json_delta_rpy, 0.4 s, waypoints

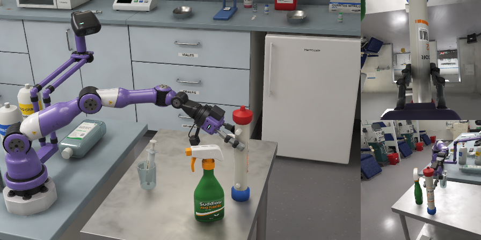R 596 176 184, 87 -5 -49, 6 100 0, 39. Camera 833 -993 846, -30 84 -44, 95 31 -4

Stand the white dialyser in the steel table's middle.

{"arm": {"position": {"x": -0.1, "y": 0.0, "z": 1.0}, "rotation": {"roll": 0.0, "pitch": 0.1, "yaw": 0.0}, "grip": 0.35}}
